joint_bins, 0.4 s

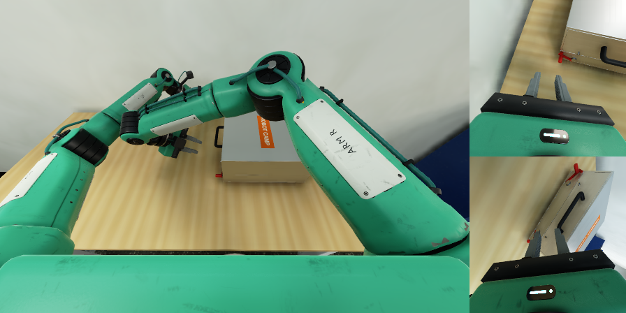R joints 104 -23 -112 72 88 -105 36, 539 148 147, 36 -58 -73, 66 -39 64, 29. L joints 74 29 -64 58 -80 71 -65, 799 161 134, 17 -63 -76, -99 -11 -13, 31. Torso joints 591. Base. Head 0 50. Camera 133 3 577, 64 0 -77, 0 -100 0

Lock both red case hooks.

129 128 130 135 138 128 94 67 128 128 128 128 128 128 128 71 127 128 128 128 128 128
